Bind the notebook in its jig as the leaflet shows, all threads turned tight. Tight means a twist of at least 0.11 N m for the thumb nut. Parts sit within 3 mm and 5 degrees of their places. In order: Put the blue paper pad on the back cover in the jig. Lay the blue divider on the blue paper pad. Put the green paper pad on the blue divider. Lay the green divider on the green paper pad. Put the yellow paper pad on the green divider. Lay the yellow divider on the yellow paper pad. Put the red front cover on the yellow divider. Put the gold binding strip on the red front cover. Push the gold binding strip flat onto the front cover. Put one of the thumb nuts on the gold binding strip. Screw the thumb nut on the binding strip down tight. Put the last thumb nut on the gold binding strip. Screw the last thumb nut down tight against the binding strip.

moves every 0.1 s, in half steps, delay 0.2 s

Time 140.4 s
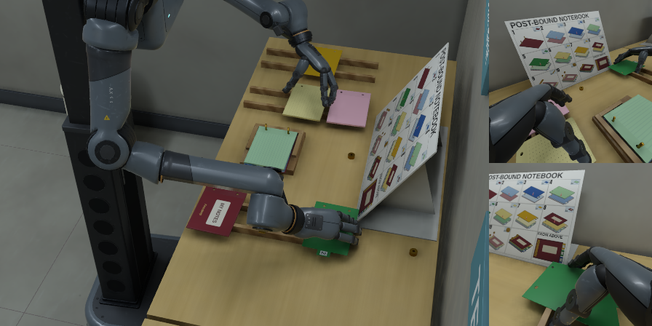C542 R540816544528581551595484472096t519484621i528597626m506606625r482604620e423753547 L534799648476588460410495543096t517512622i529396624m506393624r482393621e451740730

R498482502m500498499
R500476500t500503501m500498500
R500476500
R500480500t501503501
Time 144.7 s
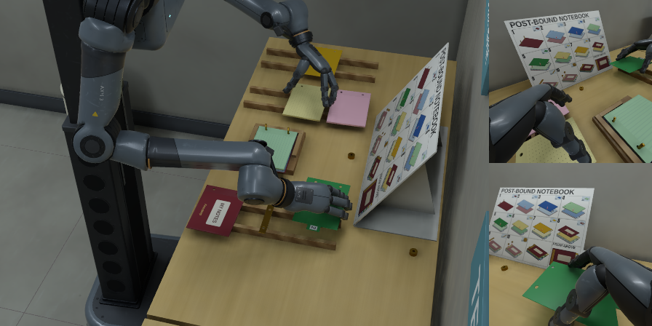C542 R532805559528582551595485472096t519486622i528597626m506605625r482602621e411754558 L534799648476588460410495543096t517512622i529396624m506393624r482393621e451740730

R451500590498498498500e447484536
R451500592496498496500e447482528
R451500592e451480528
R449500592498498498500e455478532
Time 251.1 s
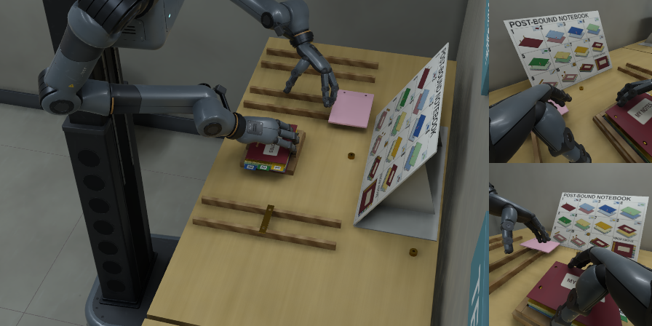C542 R508808614524583550596485478096t517488622i528594625m506607624r482605621e390745585 L534799649475588460410495544096t517512622i529395624m506393625r482394621e454738732

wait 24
R498500498
hold
hold
R502500500
hold
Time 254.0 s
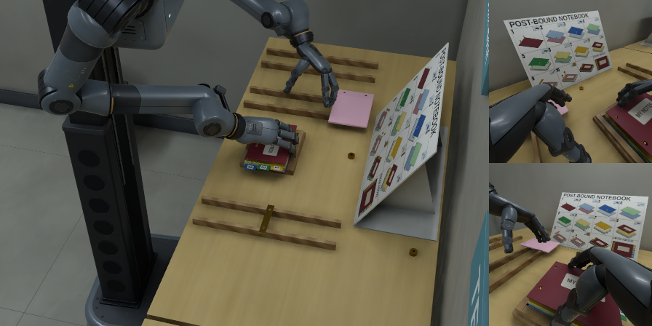C542 R507808614524583550596485478096t517488622i528594625m506607624r482605621e390745585 L534799649475588460410495544096t517512622i529395624m506393625r482394621e454738732

R500500502
R498500502
R498500500
hold
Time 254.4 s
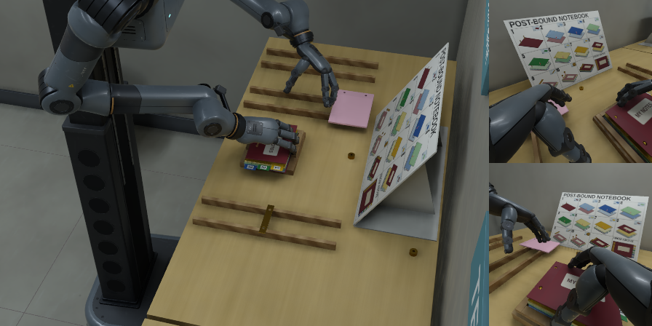C542 R507808614524583549596485478096t517488622i528594625m506607624r482605621e390745585 L534799649475588460410495544096t517512622i529395624m506393625r482394621e454738732

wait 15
Rt501506502r499498501
hold
hold
Rt500506502r499499500
hold
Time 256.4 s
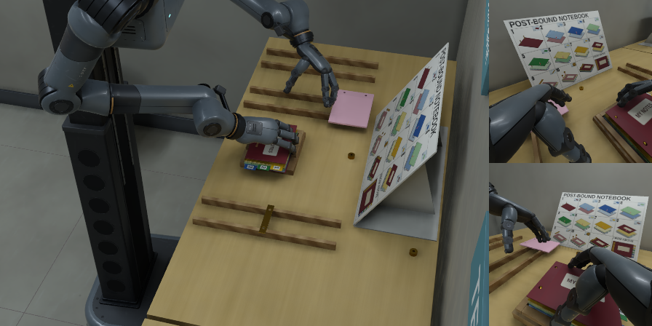C542 R507808614524583549596485478096t517488622i528594625m506607624r482605621e390745585 L534799649475588460410495544096t517512622i529395624m506393625r482394621e454738732

hold
hold
hold
hold
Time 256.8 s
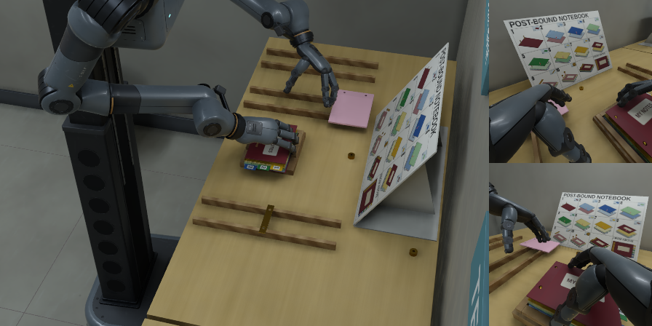C542 R507808614524583549596485478096t518488622i528594625m506607624r482605621e390745585 L534799649475588460410495544096t517512622i529395624m506393625r482394621e454738732

R500500498t498506502m501494501r499499500
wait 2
R502498500
R502498502t500506502m501494501r499498501
R500500502
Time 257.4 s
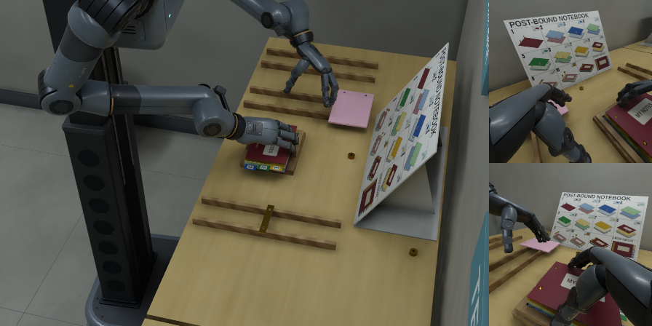C542 R507808614524583550596485478096t516487622i528594625m506607624r482605621e390745585 L534799649475588460410495544096t517512622i529395624m506393625r482394621e454738732

hold
R498500500m501494501r499499500
hold
hold
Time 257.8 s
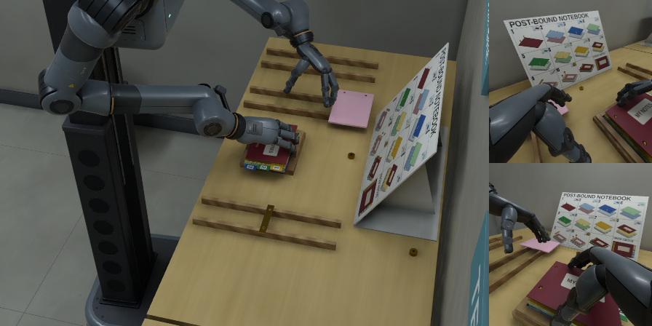C542 R508808614524583549596485478096t517488622i528594625m506607624r482605621e390745585 L534799649475588460410495544096t517512622i529395624m506393625r482394621e454738732

hold
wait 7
Rt500506502m501494501r499498501
hold
hold
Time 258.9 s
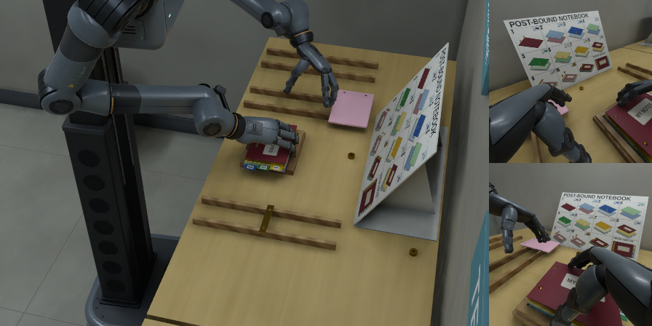C542 R507808614524583550596485478096t517488622i528594625m506607624r482605621e390745585 L534799649475588460410495544096t517512622i529395624m506393625r482394621e454738732

Rm501494501r499499500
hold
hold
hold
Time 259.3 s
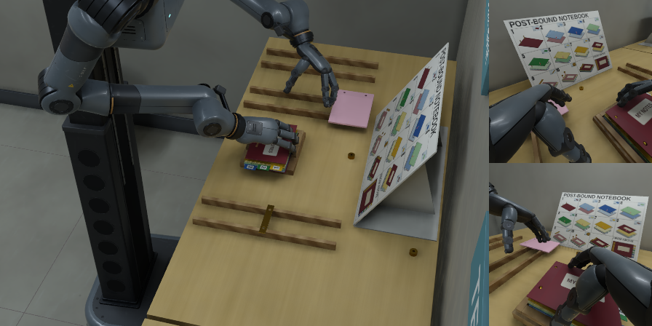C542 R507808614524583549596485478096t517488622i528594625m506607624r482605621e390745585 L534799649475588460410495544096t517512622i529395624m506393625r482394621e454738732

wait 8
R500500498
hold
R502500498
R502500500
hold
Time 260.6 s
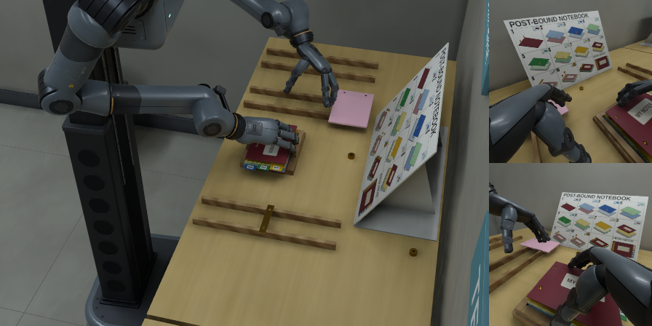C542 R507808614524583550596485478096t517488622i528594625m506607624r482605621e390745585 L534799649475588460410495544096t517512622i529395624m506393625r482394621e454738732

R500498502
R498498502
R498500500
hold
